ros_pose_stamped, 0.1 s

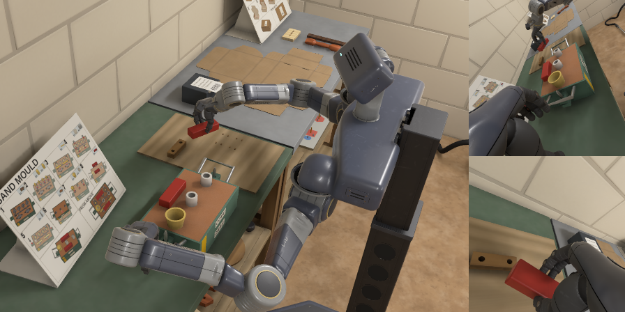R 583 -187 968, 8 -4 -100, 87 -49 9, 30, tips 15 24 124, 24 69 126, 6 69 125, -10 41 59, -21 40 53. L 391 479 1063, 6 -16 -98, -35 92 -17, 62, tips 15 -8 125, 21 -85 126, 4 -85 126, -13 -86 122, -28 -87 109. Base. Camera -123 1276 2109, 29 -73 -61, -91 -42 7
right_pose: {position: {x: 0.5829, y: -0.1867, z: 0.9684}, orientation: {x: 0.863, y: 0.503, z: 0.024, w: 0.038}}
right_gripper: {position: 0.0301}
right_thumb: {thumb_x: 0.0146, thumb_y: 0.0239, thumb_z: 0.1243}
right_index: {index_x: 0.0244, index_y: 0.0687, index_z: 0.1256}
right_middle: {middle_x: 0.0057, middle_y: 0.0693, middle_z: 0.1252}
right_ring: {ring_x: -0.0095, ring_y: 0.0406, ring_z: 0.0585}
right_little: {little_x: -0.0212, little_y: 0.0400, little_z: 0.0531}
left_pose: {position: {x: 0.3905, y: 0.4789, z: 1.0626}, orientation: {x: -0.179, y: 0.980, z: -0.086, w: 0.012}}
left_gripper: {position: 0.0622}
left_thumb: {thumb_x: 0.0150, thumb_y: -0.0078, thumb_z: 0.1245}
left_index: {index_x: 0.0212, index_y: -0.0849, index_z: 0.1256}
left_middle: {middle_x: 0.0038, middle_y: -0.0851, middle_z: 0.1256}
left_ring: {ring_x: -0.0128, ring_y: -0.0858, ring_z: 0.1219}
left_little: {little_x: -0.0277, little_y: -0.0874, little_z: 0.1092}
base: {forward: 0.0000, left: 0.0000, turn_left: 0.000}

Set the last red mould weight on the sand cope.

right_pose: {position: {x: 0.5595, y: -0.1447, z: 0.9898}, orientation: {x: 0.847, y: 0.529, z: 0.025, w: 0.037}}
right_gripper: {position: 0.0156}
right_thumb: {thumb_x: 0.0179, thumb_y: 0.0542, thumb_z: 0.1134}
right_index: {index_x: 0.0221, index_y: 0.0516, index_z: 0.1206}
right_middle: {middle_x: 0.0052, middle_y: 0.0552, middle_z: 0.1197}
right_ring: {ring_x: -0.0095, ring_y: 0.0413, ring_z: 0.0571}
right_little: {little_x: -0.0210, little_y: 0.0407, little_z: 0.0521}
left_pose: {position: {x: 0.3904, y: 0.4789, z: 1.0623}, orientation: {x: -0.179, y: 0.980, z: -0.086, w: 0.012}}
left_thumb: {thumb_x: 0.0150, thumb_y: -0.0079, thumb_z: 0.1245}
left_index: {index_x: 0.0212, index_y: -0.0851, index_z: 0.1256}
left_middle: {middle_x: 0.0038, middle_y: -0.0847, middle_z: 0.1255}
left_ring: {ring_x: -0.0127, ring_y: -0.0853, ring_z: 0.1218}
left_little: {little_x: -0.0278, little_y: -0.0874, little_z: 0.1092}
base: {forward: 0.0000, left: 0.0001, turn_left: 0.000}
